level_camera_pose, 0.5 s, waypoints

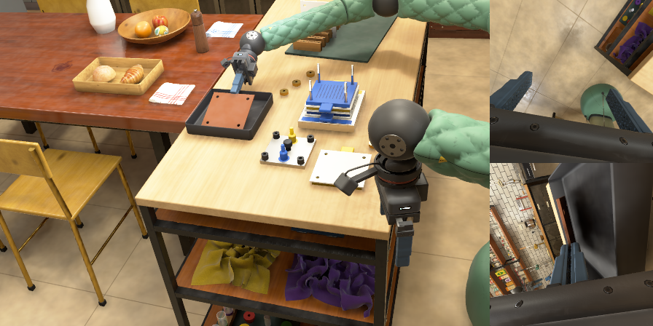R -143 860 1521, -32 34 -88, 12 94 32, 3. L 165 667 648, 0 100 0, 0 0 100, 110. Base. Camera 927, -8 60 80, 99 13 0
R464715630468534412512594532003 L541667412500600500500500600110 B500500500

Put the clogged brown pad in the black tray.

R464717629467534412512594532024
